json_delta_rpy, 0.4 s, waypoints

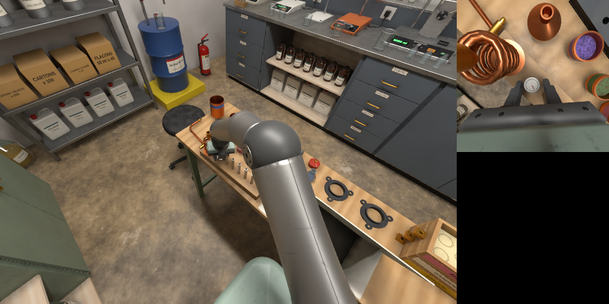R 317 590 54, 11 14 -98, 80 -60 0, 41. Base. Head 46 53. Camera -15 203 765, 42 43 -80, 71 -70 0

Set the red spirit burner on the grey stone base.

{"arm": {"position": {"x": 0.9, "y": 0.9, "z": 6.3}, "rotation": {"roll": -0.1, "pitch": 0.1, "yaw": -0.7}}, "base": {"forward": 0.0, "left": -0.5, "turn_left": 0.0}}
